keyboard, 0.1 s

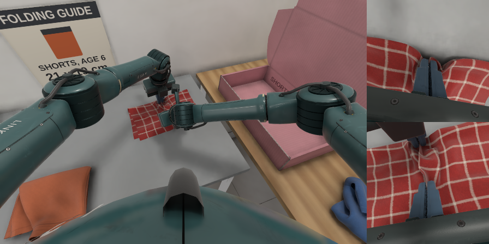R -54 509 462, -29 71 64, 90 -2 43, 2. L -97 508 549, -8 98 20, 90 -1 43, 2. Base. Head 0 50. Camera 1313, 0 76 64, 100 0 0

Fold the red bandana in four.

R> d1 r4 s2 z22 L> r4 q1 z22
